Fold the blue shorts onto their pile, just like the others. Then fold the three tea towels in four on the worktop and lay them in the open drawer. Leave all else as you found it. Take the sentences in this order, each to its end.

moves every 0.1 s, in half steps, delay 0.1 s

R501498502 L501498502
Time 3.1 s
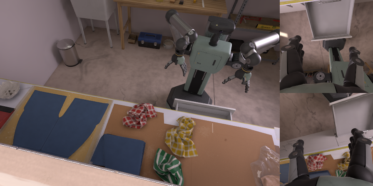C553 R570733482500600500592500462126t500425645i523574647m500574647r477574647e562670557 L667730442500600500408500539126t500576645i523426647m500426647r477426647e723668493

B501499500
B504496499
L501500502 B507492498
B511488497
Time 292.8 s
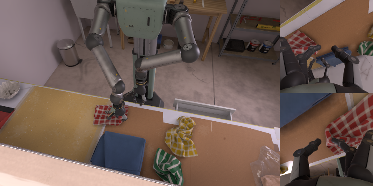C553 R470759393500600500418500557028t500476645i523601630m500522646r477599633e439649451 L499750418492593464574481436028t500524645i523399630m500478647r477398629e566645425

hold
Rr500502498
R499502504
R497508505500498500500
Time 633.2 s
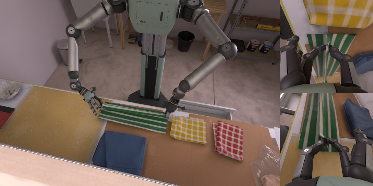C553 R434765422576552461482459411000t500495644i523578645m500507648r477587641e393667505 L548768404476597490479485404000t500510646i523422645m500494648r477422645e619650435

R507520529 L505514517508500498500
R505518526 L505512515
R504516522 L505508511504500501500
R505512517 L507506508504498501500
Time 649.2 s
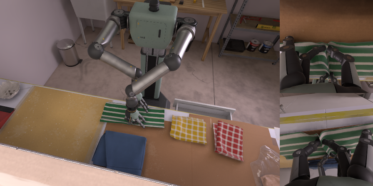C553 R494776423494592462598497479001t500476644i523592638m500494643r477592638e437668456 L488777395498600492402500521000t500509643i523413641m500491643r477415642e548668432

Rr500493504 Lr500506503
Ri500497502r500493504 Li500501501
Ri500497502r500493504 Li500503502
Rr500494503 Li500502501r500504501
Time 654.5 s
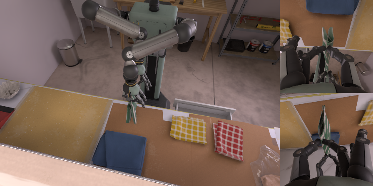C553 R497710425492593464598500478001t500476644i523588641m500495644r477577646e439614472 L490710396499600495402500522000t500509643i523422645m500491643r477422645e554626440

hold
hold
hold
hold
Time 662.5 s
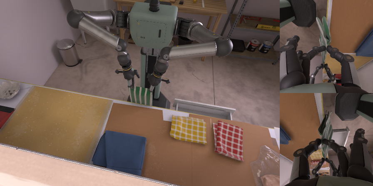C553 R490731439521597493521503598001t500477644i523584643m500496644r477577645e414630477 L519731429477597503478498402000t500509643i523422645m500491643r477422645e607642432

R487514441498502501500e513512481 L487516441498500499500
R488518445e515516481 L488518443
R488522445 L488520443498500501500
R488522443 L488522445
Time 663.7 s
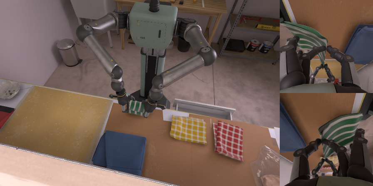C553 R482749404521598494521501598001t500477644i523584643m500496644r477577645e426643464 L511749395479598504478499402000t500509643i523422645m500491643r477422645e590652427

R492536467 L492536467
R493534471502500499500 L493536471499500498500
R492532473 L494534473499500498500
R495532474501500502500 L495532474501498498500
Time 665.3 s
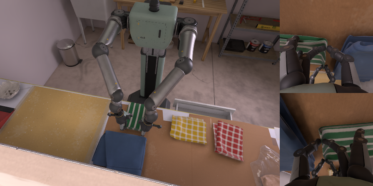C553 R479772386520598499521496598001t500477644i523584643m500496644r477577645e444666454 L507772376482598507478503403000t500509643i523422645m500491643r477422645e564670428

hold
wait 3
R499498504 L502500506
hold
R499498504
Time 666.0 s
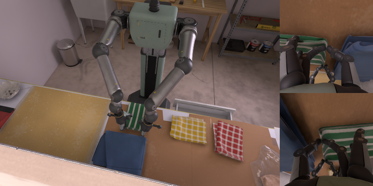C553 R478772386520598499521497598001t500477644i523584643m500496644r477577645e444667454 L507772377482598507478503402000t500509643i523422645m500491643r477422645e564670428

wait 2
R499500502 L503500503
R498500501t500508498m500496497r500507497 Lt500488494i500494497m500518491r500494497
R499500498t500504500i500511493m500512501r500516492 Lt500502499i500486492m500502499r500483491
R499500496t500501500i500517487m500523502r500520488 L501500502t500512502i500481489m500490503r500482489
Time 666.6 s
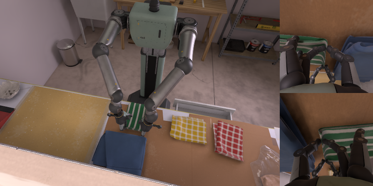C553 R478772386520598499521496598001t500477644i523584643m500496645r477579644e445667453 L507773377482598507478503402000t500509643i523421644m500491643r477421644e564670428

R499500496m500523502r500516490 L501502502t500513502i500485490m500487504r500485490
R499500498r500511491 L501502502t500512502i500489492
R499500498i500506495m500507501 Lt500506501i500492494m500495501
R499502498i500506495m500502500r500504497 L501500502r500496496
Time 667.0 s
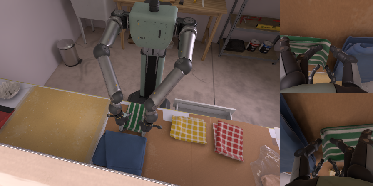C553 R478773385520598499521496598022t500479644i523596635m500519646r477599632e446668453 L507773376482598507478503402021t500520645i523403633m500481647r477403634e563671428

R499500498 Lr500496496
R499500498 L501500504
Ri500502498 Lr500497498
hold
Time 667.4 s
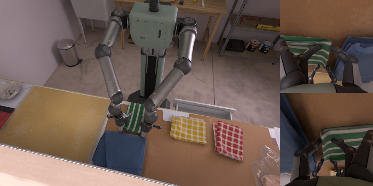C553 R478773383520598499521496598024t500479645i523601630m500520647r477603629e448669453 L507774376482598507478503402024t500522645i523397629m500480646r477402633e562671428

Ri500501499 L501498504r500496496
Ri500503498
R499496504 L501496504r500498498
R499488504i500501499 L503488503
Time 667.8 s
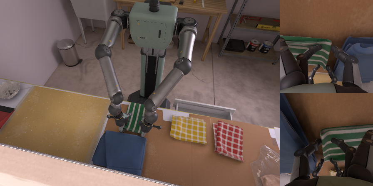C553 R478774383520598499521497598024t500479644i523601631m500520646r477603629e448669453 L507774376482598507478503402024t500522645i523397629m500480646r477398630e562671428

R499478504 L503478503
R499470504 L503470503
R499466502 L503466503
R497464505 L505464503
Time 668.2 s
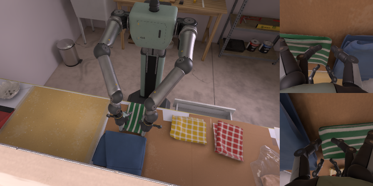C553 R477770383520598499521497598024t500479644i523602629m500520646r477603629e447666453 L507770376482598507478503403024t500522645i523397629m500480646r477397629e564669427

R499464504 L505466503
R499468502 L503468503
R499476504 L503474503
R499486504 L503486503
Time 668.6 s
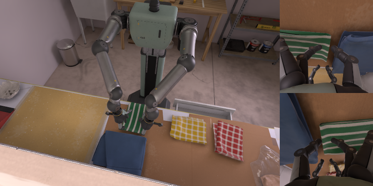C553 R477762384519598499521497598024t500479644i523602629m500520646r477603629e444660454 L508762376482598507478503402024t500522645i523397629m500480646r477397629e566663427

hold
hold
L509496502500502500500t500498500m500501500
L517492501498506499500t500495500m500505500
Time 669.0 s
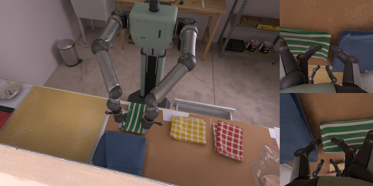C553 R477761384520598499521497598024t500479644i523602629m500520646r477603629e444660454 L508761375482598507477503403024t500522645i523397629m500480646r477397629e567663427

L525486499496510499500t500495500
L530484497494514500500t500495500m500505500
L540480494492518500500t500495500m500505500
L544480495491522498500t500498499m500503499
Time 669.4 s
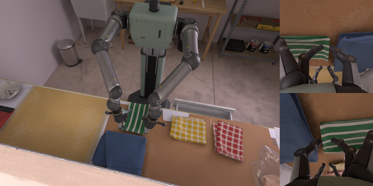C553 R477761384520598499521497598024t500479644i523602629m500520646r477603629e444660454 L514758374483598505469499405014t500517645i523397629m500485647r477397629e571660426

L552478491489524499500t500490496i500503502m500514494r500504503
L557478489489526499500t500497500i500501500m500502500r500500501
L559482489489528497500t500495499i500501501m500507498r500501501
L559486489487530498500t500503502i500498498m500495503r500498499
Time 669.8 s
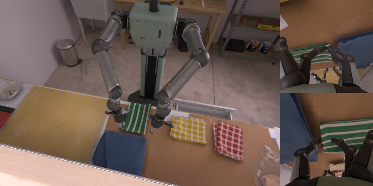C553 R477761384520598499521497598024t500479644i523602629m500520646r477603629e444660454 L525754371484599500452492413001t500511644i523399630m500493644r477399630e581654426

L557490488489530497500t500499500i500499500m500502500
L557496488492528494500t500502501i500499499m500496502e525506501
L552498487492530494500e523516500
L552502487493530492500e515512500
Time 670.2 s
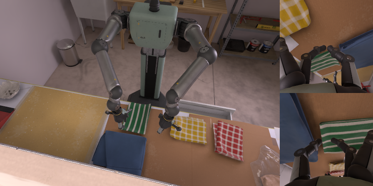C553 R477761384520598499521497598024t500479644i523602629m500520646r477603629e444660454 L538753368487599495433488426002t500512644i523398629m500492646r477397629e590651427

L552502485493530492500e508510500
L549502483493530492500e508510500
L549502483493528492500e508510500
L549504483493528492500e504512499
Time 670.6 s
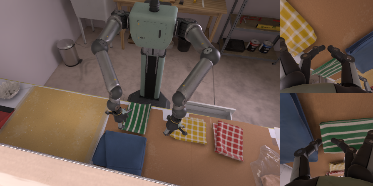C553 R477761384520598499521497598024t500479644i523602629m500520646r477603629e444660454 L549754363491599493417489445005t500512645i523397629m500490646r477397629e595653427

L549508482493530492500e508516500
L549508482493530492500e508516500
L547506482493530492500e508514500
L547506482491530492500e506510500
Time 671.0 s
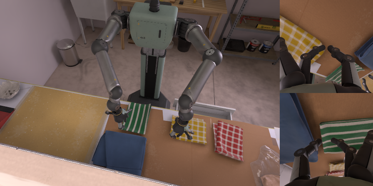C553 R477761384519598499521497598024t500479644i523602629m500520646r477603629e444660454 L562756358496599489405493468005t500512645i523397629m500490646r477397629e599655428

L547508484491528492500e511514501
L549510483493528492500e513520500
L549510483493530492500e513524500
L550512485493530490500
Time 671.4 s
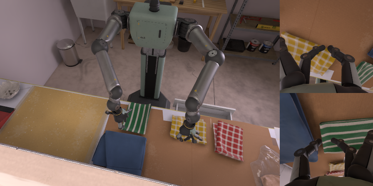C553 R477761384519598499521497598024t500479644i523602629m500520646r477603629e444660454 L571758354498599485401496487005t500512645i523397629m500490646r477397629e602657428

L550518485494528485500
L550526485495524483500e490528495
L542528488495522485500
L537528491496520487500
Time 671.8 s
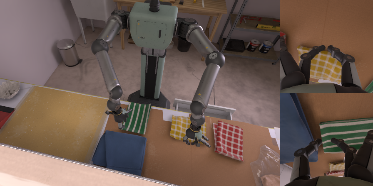C553 R477761384519598499521497598024t500479644i523602629m500520646r477603629e444660454 L582763350505598480401507508005t500512645i523397629m500490646r477397629e604661429

L531526493497516488500
L526522497497512490500
L520516498496510493500
L514510498496508495500
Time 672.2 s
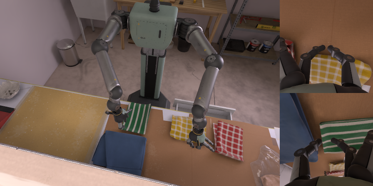C553 R477761384519598499521497598024t500479644i523602629m500520646r477603629e444660454 L590769348511597477403515519005t500512645i523397629m500490646r477397629e604664428

L506504500499504496500
hold
hold
hold
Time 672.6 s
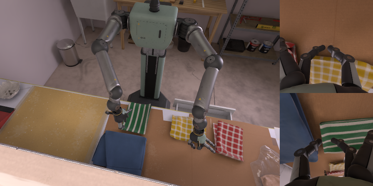C553 R477761384519598499521497598024t500479644i523602629m500520646r477603629e444660454 L591771347512596476404517522005t500512645i523397629m500490646r477397629e603665428

L499496504
L499498504
L499502504
L499508504
L499514502
L499516502
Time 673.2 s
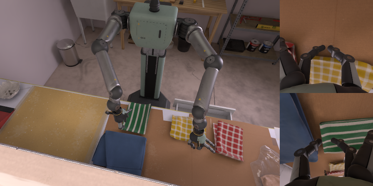C553 R477761384519598499521497598024t500479644i523602629m500520646r477603629e444660454 L591772347512596476404517522005t500512645i523397629m500490646r477397629e603666428

L499518504
L499518504
L499514504
L501512504
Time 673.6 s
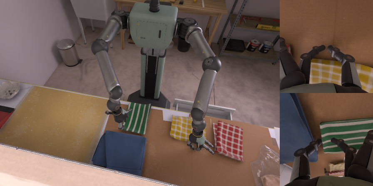C553 R477761384519598499521497598024t500479644i523602629m500520646r477603629e444660454 L591776347512596476404517522004t500512644i523397629m500490646r477397629e602669428

L501512504
Lt500503502
Lt500504503
Lt500505503
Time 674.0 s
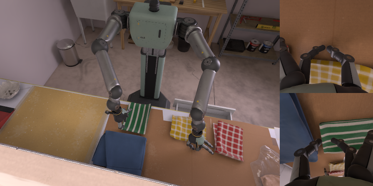C553 R477761384520598499521497598024t500479644i523602629m500520646r477603629e444660454 L590776347511596476404517522002t500509643i523397629m500490646r477397629e601670428

L505510503t500506503
L504510501t500507504
L504510499t500508504
L503512495t500508504
L502512491t500508504
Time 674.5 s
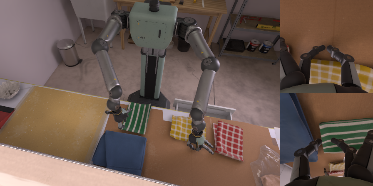C553 R477761384520598499521497598024t500479644i523602629m500520646r477603629e445660454 L590776347512596476404517522003t500510644i523397629m500490646r477397629e601670428

L501512489t500509504
L500512487
L500512487t500510504
L499512488t500511504
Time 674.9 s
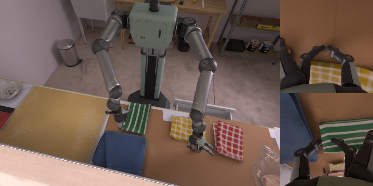C553 R477761384520598499521497598024t500479644i523602629m500520646r477603629e445661454 L590776345512597476404517522003t500510644i523397629m500490646r477397629e598672427

L499512490
L499512490t500512504
L499512488t500512505
L499512488t500512505
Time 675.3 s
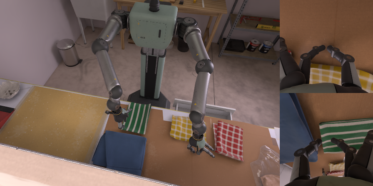C553 R477761384520598499521497598024t500479644i523602629m500520646r477603629e445661454 L590776341512596476404517521004t500511644i523397629m500490646r477397629e592675427

L497514490
L498514492t500512504
L498514492t500512504
R500500500 Lt500513504
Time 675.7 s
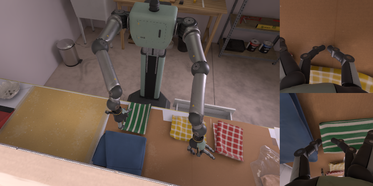C553 R477761384520598499521497598024t500479644i523602629m500520646r477603629e445661454 L590776339512597476404517522005t500512645i523397629m500490646r477397629e587678427

L498514501
hold
hold
hold
L500502506t500514504m500498500
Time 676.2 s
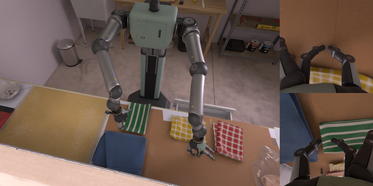C553 R477761384520598499521497598024t500479644i523602629m500520646r477603629e445661454 L590776338512596476404517522006t500513645i523397629m500490646r477397629e586678427

L500488508t500518503m500494500
L498472509t500521502m500491500
L499458511500498500500t500520500m500489500
L498456513501492502500t500503498
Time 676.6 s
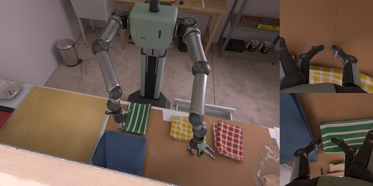C553 R477761383519598499521496598024t500479644i523602629m500520646r477603629e444660454 L590773338512596476404517522028t500529648i523397629m500483646r477397629e591672426

L494462514502486506500t500494498
L488464516503478510500t500491498
L477466519504474513500
L464466525504472513500t500496499
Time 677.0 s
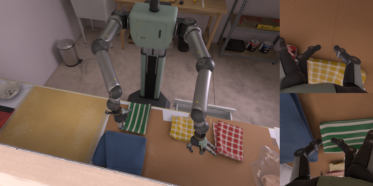C553 R477761384519598499521497598024t500479644i523602629m500520646r477603629e444660454 L588765340510597479402513512034t500528646i523397629m500477646r477397629e593668426

L457468529504472513500
L447470532504470513500
L440474536504470513500
L436480538504470513500
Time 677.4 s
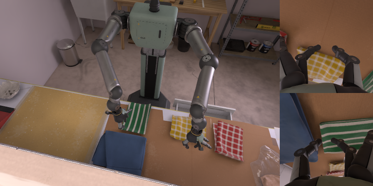C553 R477761384519598499521497598024t500479644i523602629m500520646r477603629e444660454 L577758346503599483401501487031t500525645i523397629m500477646r477397629e597662427

L435482536504472513500
L435486534506472513500
L435488534506470515500
L439492533506472513500
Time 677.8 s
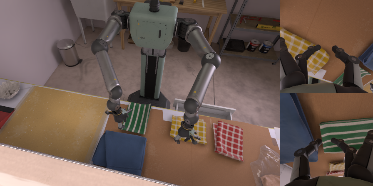C553 R477761384519598499521497598024t500479644i523602629m500520646r477603629e444660454 L565755352497599486406493468030t500525645i523397629m500477646r477397629e598661427

L444494529505470511500
L446498528507470508500
L448500528510470505500
L448498528512470505500
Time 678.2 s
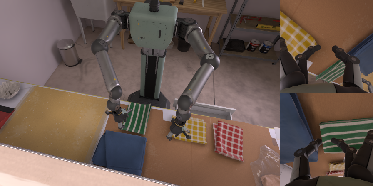C553 R477761384519598499521497598024t500479644i523602629m500520646r477603629e444660454 L552754358492599489416487447030t500525645i523397629m500477646r477397629e597663427

L446498528510470505500
L448500528509470504500
L450500527509470504500e456502498
L446500528512470505500
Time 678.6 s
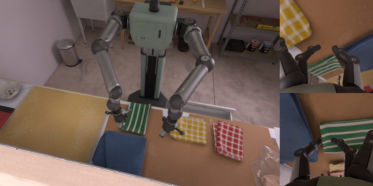C553 R477761384519598499521497598024t500479644i523602629m500520646r477603629e444660454 L541754364490599495431490428030t500525645i523397629m500477646r477397629e590665426

L446500528512470505500
L445502526509470504500e456504498
L445500525509470504500e456500498
L445500526510472505500e458512500
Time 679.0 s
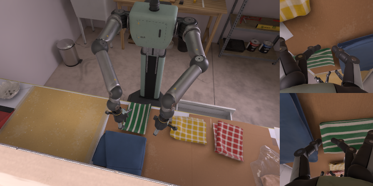C553 R477761384519598499521497598024t500479644i523602629m500520646r477603629e444661454 L527755370487599501453495412030t500525645i523397629m500477646r477397629e580665426

L445500525510472505500e455510503
L450508523507476502500e455504503
L454516522502482501500e463512501
L459520518501488502500
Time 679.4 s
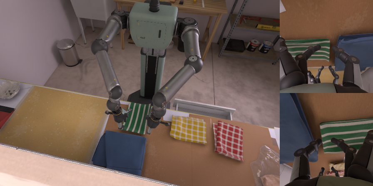C553 R477761384519598499521497598024t500479644i523602629m500520646r477603629e444660454 L516756374484599505469500405030t500525645i523397629m500477646r477397629e575666426

L467526516501490502500
L474526512500492500500
L479518508
L492510507500498500500
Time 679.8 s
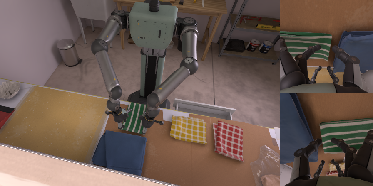C553 R477761384520598499521497598024t500479644i523602629m500520646r477603629e444660454 L508762377483598504478500403030t500525645i523397629m500477646r477397629e569670427

hold
hold
hold
R502504501499500502500 L501500502498500499500t500498500m500501500
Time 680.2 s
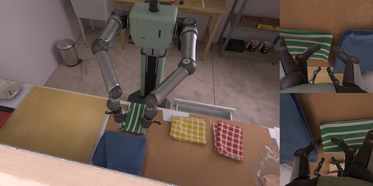C553 R477761384520598499521497598024t500479644i523602629m500520646r477603629e444660454 L507763377483598504478500402030t500525645i523397629m500477646r477397629e569671427

R504510499497500503500 L498506499496500499500i500501501m500503499
R505518496493500506500 L495512497493500498500t500492498i500504503m500512497r500502502
R505524496492500509500 L497518497493500496500t500498500i500500501m500502500r500500499
R506526498490500509500 L496520499493500496500t500494499i500501501m500507499r500501501
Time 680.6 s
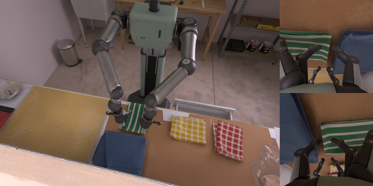C553 R477763383517598497521499598024t500479644i523602629m500520646r477603629e445661453 L507765376484599501478498402024t500522645i523398630m500481646r477398629e568671427

R506524498490500509500 L498520501493500498500t500502501i500498498m500496502r500499499
R504524501493500506500 L499520502493500498500i500499499r500497497
R502524506 L501522504r500498498
R500522506 L502522506r500498498
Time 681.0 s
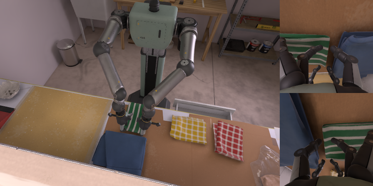C553 R479769382511599491521506598024t500479644i523602629m500520646r477603629e447664453 L506770375486599496478493403021t500521645i523398629m500482646r477399631e567674427

R499520504 L502520506m500499500r500497497
R502516508 L502516508
R503512512 L503512512
R501508512 L503508512
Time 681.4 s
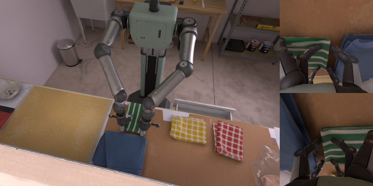C553 R479774382511599491521507598024t500479644i523602629m500520646r477603629e447667453 L506774376487599496478493403024t500522645i523398629m500480647r477400631e566676428

R501504510 L503504510
hold
Rm500504502
Rm500505502 Lm500497501
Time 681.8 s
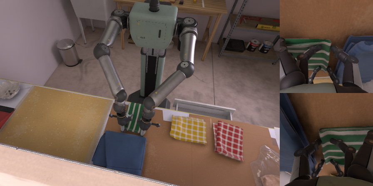C553 R479775383511599491521507598021t500478645i523602629m500517645r477603629e446668453 L506776377486599496478493403023t500522645i523398629m500482646r477400631e567677428

Rm500506502
Rt500501500m500503502 L501500504t500498500m500499501r500498498
Rt500504500m500498501 Lt500495500m500503501
Lt500495500m500503501
Rt500504500m500497501 Lt500495500m500504501
Rt500504500m500497501 Lt500495500m500505500
Rt500504501m500497501 Lt500495500m500505500
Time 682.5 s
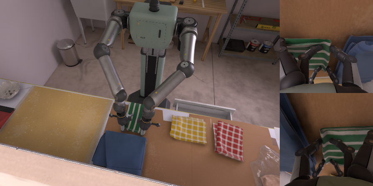C553 R479775384511599491521507598016t500482645i523602629m500515646r477603629e446668453 L506776377486599496478493403016t500518645i523398629m500484647r477400632e567677428

Rt500504500m500496500 Lt500495500m500506500
Rt500505500m500495500 Lt500494500m500506500
Rt500506500m500499500 Lt500494500m500507499
Rt500503500 Lt500499500m500508499
